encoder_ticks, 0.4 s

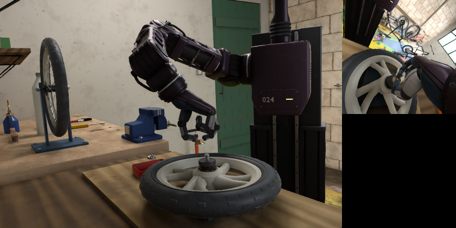R joints 114 28 -133 72 160 -76 -105, 502 -108 141, 0 0 -100, -55 84 0, 6, tips 15 25 91, 16 50 91, 6 38 53, -8 35 47, -18 35 43. Torso joints 636. Base. Camera 1036 119 278, -87 -48 -12, -48 88 -6
3348,2363,536,2868,3868,1187,859,6,15,25,91,16,50,91,6,38,53,-8,35,47,-18,35,43,636,0,0,2048

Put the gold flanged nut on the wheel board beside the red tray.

3323,2577,658,2934,3711,1195,1031,0,17,35,86,17,43,87,6,38,53,-8,35,47,-18,34,44,636,0,0,2048
